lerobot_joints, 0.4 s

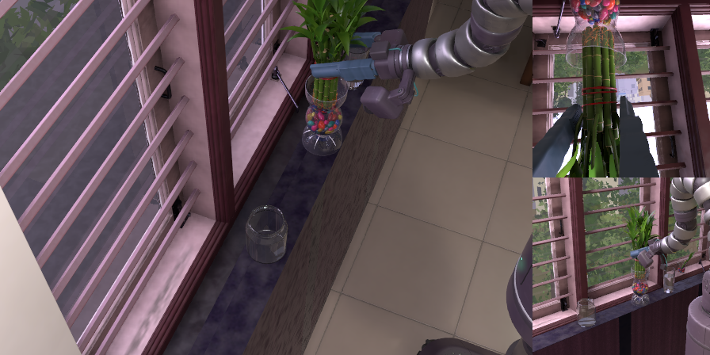R joints 30 12 -10 35 -29 -23 13, 667 -149 273, 91 8 -41, -12 99 -9, 68. Torso joints 396. Camera 314 952 1433, 24 -55 -80, -92 -39 0
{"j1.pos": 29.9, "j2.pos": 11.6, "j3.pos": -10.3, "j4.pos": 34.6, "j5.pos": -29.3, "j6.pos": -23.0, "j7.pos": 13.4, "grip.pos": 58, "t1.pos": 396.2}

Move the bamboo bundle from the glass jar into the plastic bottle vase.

{"j1.pos": 30.0, "j2.pos": 12.1, "j3.pos": -10.7, "j4.pos": 34.6, "j5.pos": -28.2, "j6.pos": -23.4, "j7.pos": 12.7, "grip.pos": 50, "t1.pos": 396.2}
